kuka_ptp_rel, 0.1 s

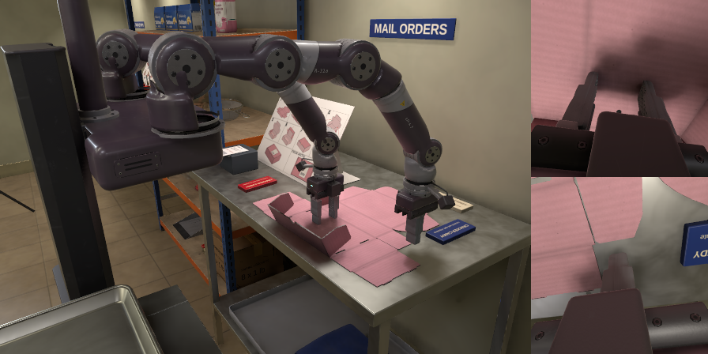R joints 14 92 -9 61 0 36 -104, 551 -315 37, 0 0 -100, 100 0 0, 0. L joints -31 94 -9 62 0 33 -59, 482 -69 15, 0 0 -100, -100 0 0, 50. Torso joints 949. Base. Camera -204 -871 560, 49 79 -37, 84 -54 -4

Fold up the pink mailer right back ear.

R: PTP_REL {A1 -0.01, A2 1.83, A3 -0.06, A4 -1.98, A5 0.01, A6 0.22, A7 0.00}
R: GRIP(0.3)
L: GRIP(50.1)
